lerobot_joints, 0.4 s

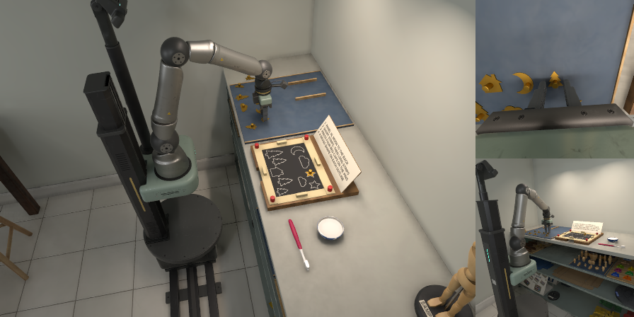R joints -6 13 5 111 -2 57 13, 473 85 34, 0 0 -100, 0 -100 0, 32. Torso joints 280. Base. Camera 232 -1123 1010, 6 70 -71, 98 -16 -8
{"j1.pos": -6.5, "j2.pos": 12.5, "j3.pos": 5.3, "j4.pos": 110.6, "j5.pos": -1.5, "j6.pos": 56.9, "j7.pos": 12.5, "grip.pos": 29, "t1.pos": 279.7, "forward.pos": 0.0, "left.pos": 0.0, "turn_left.pos": 0.0}

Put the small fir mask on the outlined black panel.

{"j1.pos": -6.5, "j2.pos": 13.2, "j3.pos": 5.3, "j4.pos": 111.5, "j5.pos": -1.6, "j6.pos": 55.3, "j7.pos": 12.6, "grip.pos": 29, "t1.pos": 279.8, "forward.pos": 0.0, "left.pos": -0.1, "turn_left.pos": 0.0}
